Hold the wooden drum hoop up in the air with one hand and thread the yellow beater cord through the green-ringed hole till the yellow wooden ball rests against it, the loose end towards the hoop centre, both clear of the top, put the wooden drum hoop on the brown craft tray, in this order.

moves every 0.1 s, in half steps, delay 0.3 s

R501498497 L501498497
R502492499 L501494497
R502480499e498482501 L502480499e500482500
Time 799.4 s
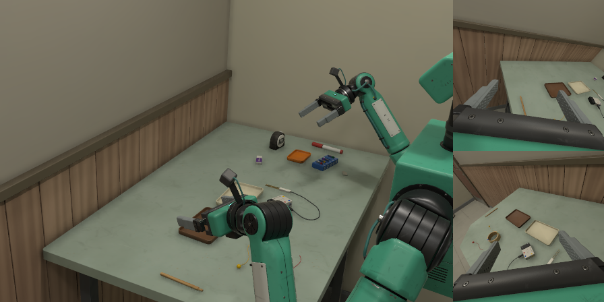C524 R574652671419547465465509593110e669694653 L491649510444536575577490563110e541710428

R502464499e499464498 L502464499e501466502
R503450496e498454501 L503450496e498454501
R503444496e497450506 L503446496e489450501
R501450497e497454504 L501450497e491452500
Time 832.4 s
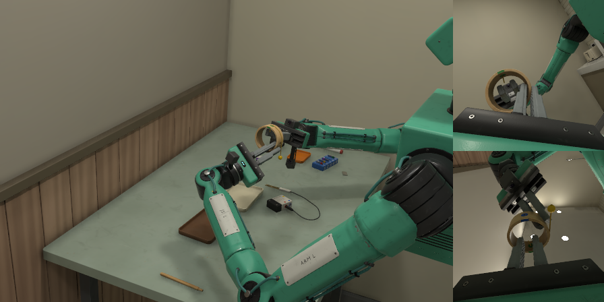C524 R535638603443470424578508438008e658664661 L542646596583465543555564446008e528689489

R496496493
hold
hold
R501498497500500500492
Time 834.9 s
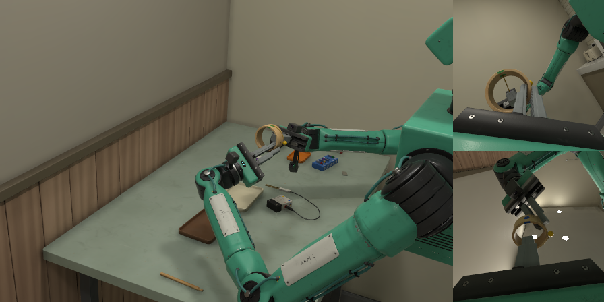C524 R540645611442470424578507438000e665664661 L542646596583465543555564446008e528689489

R515514515
R510510510
R508506507
R506504503
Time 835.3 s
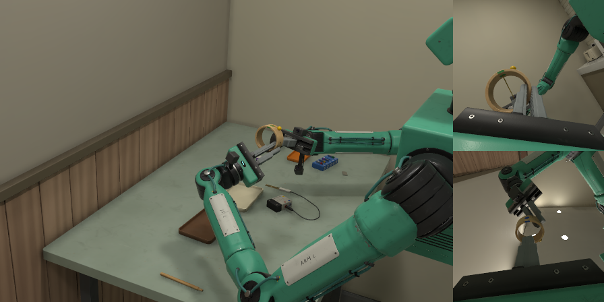C524 R545651617442470424578508438000e670663661 L542646596583465543555564446008e528689489

R504502500
R502502499
hold
R497498495
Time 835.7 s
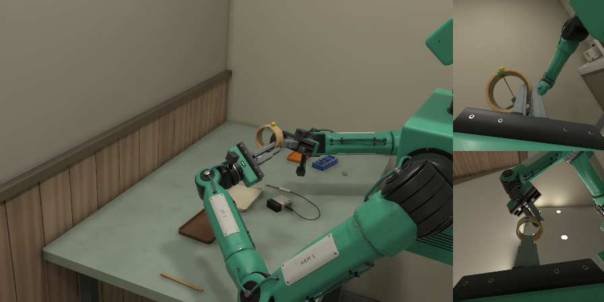C524 R547652619442470424578507438000e671663661 L542646596583465543555564446008e528689489

R495498491
R496498489
R497498490
R498498492
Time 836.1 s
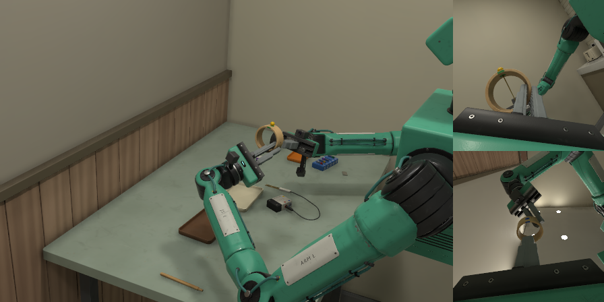C524 R546652619442470424578507438000e671663661 L542646596583465543555564446008e528689489

hold
hold
hold
hold
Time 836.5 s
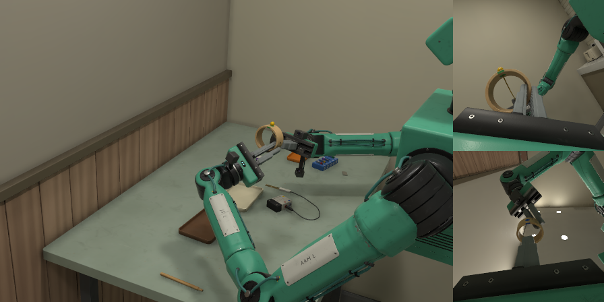C524 R545652617442470424578507438000e670664660 L542646596583465543555564446008e528689489

R502498499500500500515
R507500505 L499500498500498500500
R514504513502502499516 L494504501500496500500
R523506521504504495500 L479514507500490500500
R529504527509508491503 L461528517499480498500
R533500530515514485500 L439546527498470497500
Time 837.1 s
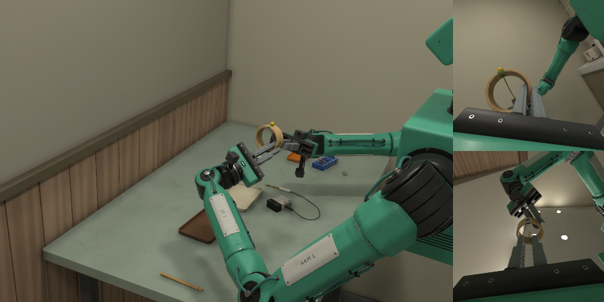C524 R546653619442470424578507438020e672663661 L541646597583465544555564446008e528689488

R533496527520518478500 L425562535497462495500
R533494523522522474500 L420574538495460496500
R535492522523524471505 L420580538494460497500
R536492523523522471500 L425582533490462499500
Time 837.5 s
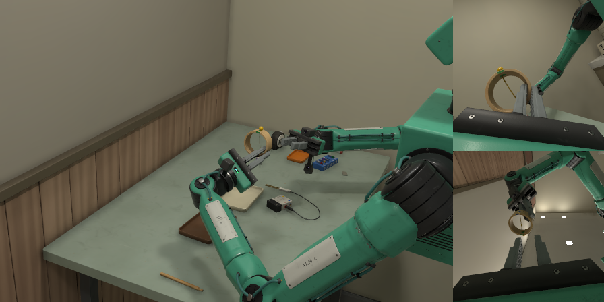C524 R553654625434482427573506432023e683651664 L531654602574464558565562456008e531691488

R534490524523522471500 L431580529483466498500
R532492521522520474500 L438576525470470500500e485494485
R528492517520518478500 L444572520460474502500
R520494512515514485500 L455568505451478502500
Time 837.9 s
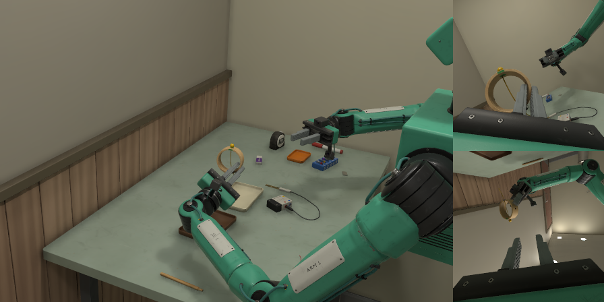C524 R560653631421509439562503421028e696630665 L514672610554467578576559472008e534694488

R513496507509508491503 L464564488448482501500
L477562467448488501500
R502498499 L488562450448494501500
L497558445448498501500
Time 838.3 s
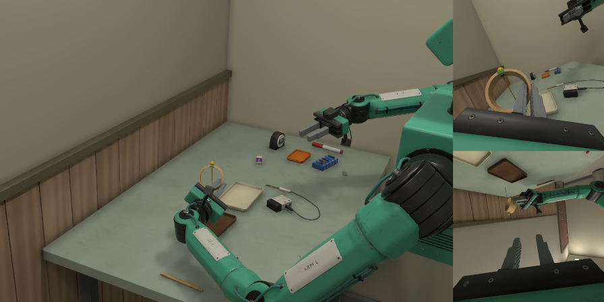C524 R565651634417527451552505415029e702619663 L503688614538494592581550469008e526689480

L501550449447500500500
L502542467446500498500
L501536486444500499500
R502498499 L499530507444502499500
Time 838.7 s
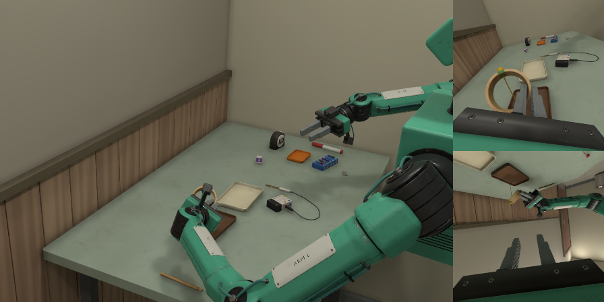C524 R565651635417529452552505415031e703619663 L501702604534531589582537456008e513677467

L501526522446500498500
L501524527453500499500
L500522525462500501500
L502520515472500499500
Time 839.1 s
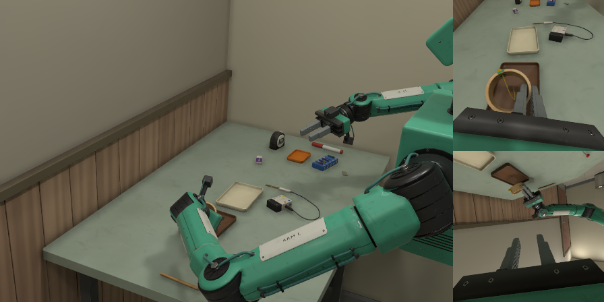C524 R565651635417529452552505415031e703619663 L501711604535567566582512444008e504663477

L502516508482500501500
L501510502489500501500
L500504500
hold
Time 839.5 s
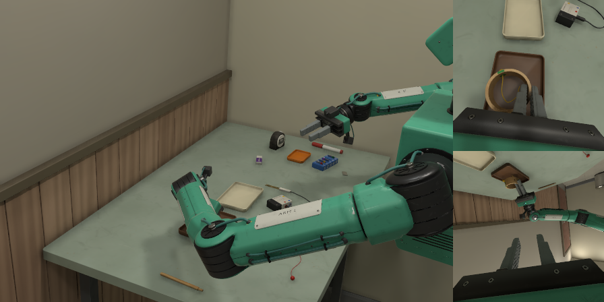C524 R565651635417529452552505415031e703619663 L501715608535579550582500443008e504657491

hold
hold
hold
hold
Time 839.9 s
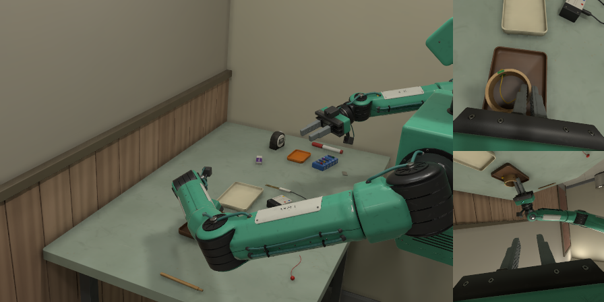C524 R565651635417529452552505415031e703619663 L501717608535581547582498443008e504657492

L503500496
L503502496
L501502497
L499502498
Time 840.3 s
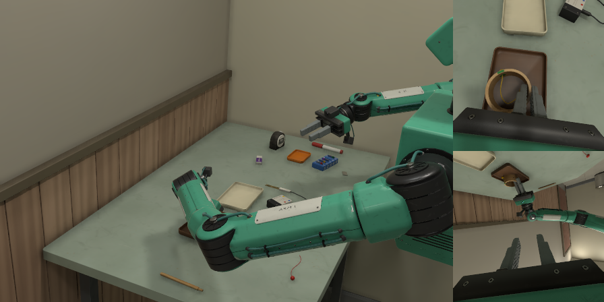C524 R565651635417529452552505415031e703619663 L501717608535581547582498443008e504657492

L501502497
L501498497
hold
hold
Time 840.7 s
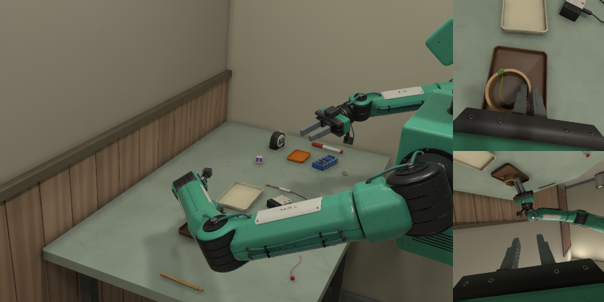C524 R565651635417529452552505415031e703619663 L501717608534581548582499443008e504657492

hold
hold
hold
L501498497500500500511
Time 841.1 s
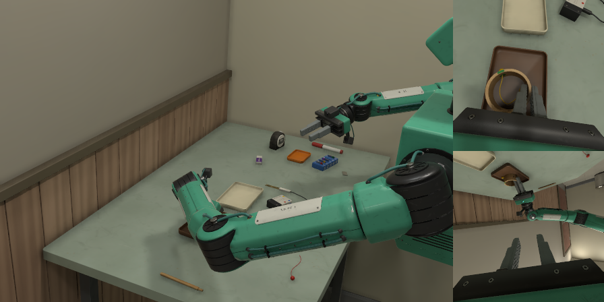C524 R565651635417529452552505415031e703619663 L501717608535581547582498443008e504657492

hold
hold
L502496499
hold
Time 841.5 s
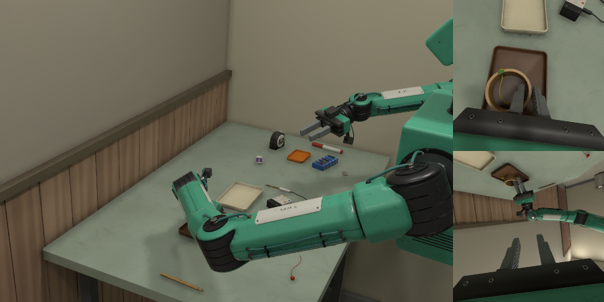C524 R565651635417529452552505415031e703619663 L501718608535581547582498443019e504657492

L501494497
L501490497
L501478497
L503466496
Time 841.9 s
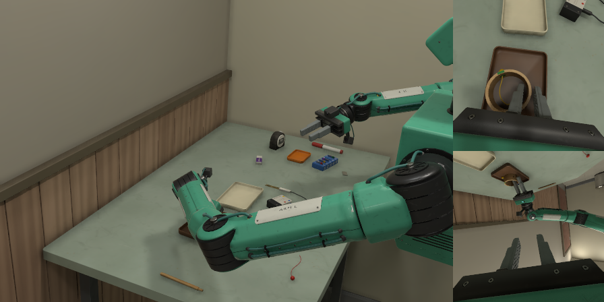C524 R565651635417529452552505415031e703619663 L501717608535581547582498443019e504657492

L498452492
L492440486500500500506
L485426477
L477414463500500500511
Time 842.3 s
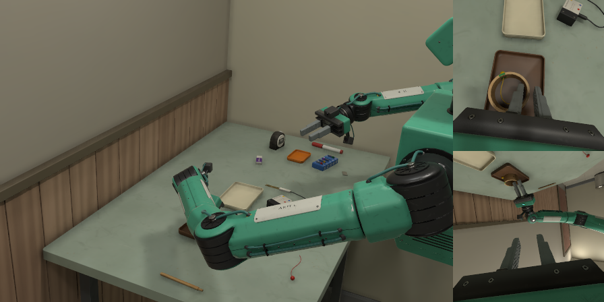C524 R565651635417529452552505415031e703619663 L501711608534581547582498443019e502654491

L474412457
L472418458
L479436466
L486458476
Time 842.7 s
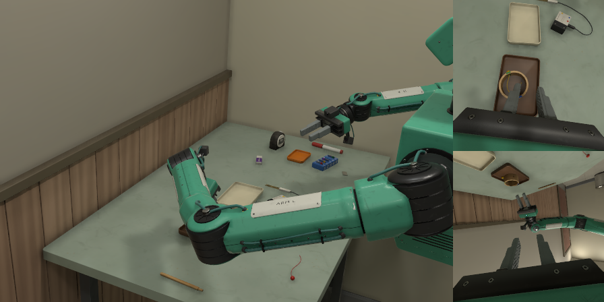C524 R565651635417529452552505415031e703619663 L496693601534581548582499443030e498646483

L495478487
L496490493
hold
hold
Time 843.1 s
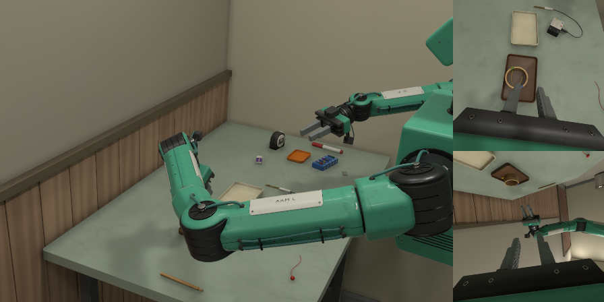C524 R565651635417529452552505415031e703619663 L492684596534581547582499443030e496641479

hold
hold
hold
hold
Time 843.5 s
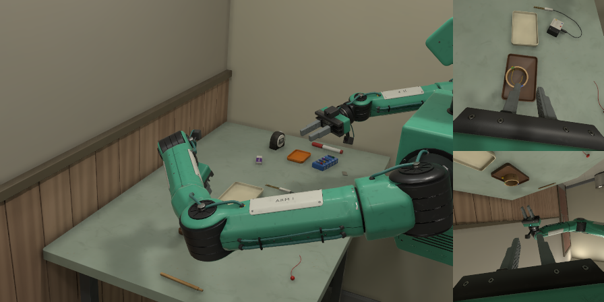C524 R565651635417529452552505415031e703619663 L492684596534581547582498443030e496641479

hold
hold
hold
hold
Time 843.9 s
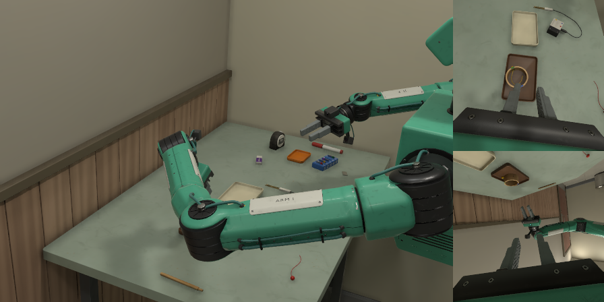C524 R565651635417529452552505415031e703619663 L492684596534581547582498443030e496641479

hold
